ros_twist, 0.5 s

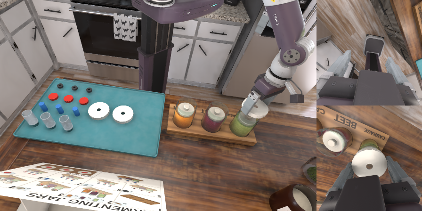R 588 -153 173, 1 0 -100, 24 97 0, 86. L 385 153 300, 0 0 -100, 0 -100 0, 94. Base. Camera 664 -715 641, -46 45 -76, 63 77 8

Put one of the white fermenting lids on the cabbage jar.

right_twist: {linear: {x: -0.001, y: 0.000, z: -0.024}, angular: {x: 0.00, y: 0.00, z: 0.00}}
right_gripper: {position: 0.077}
left_twist: {linear: {x: 0.000, y: 0.000, z: 0.000}, angular: {x: 0.00, y: 0.00, z: 0.00}}
left_gripper: {position: 0.094}
cmd_vel: {linear: {x: 0.000, y: 0.000}, angular: {z: 0.000}}
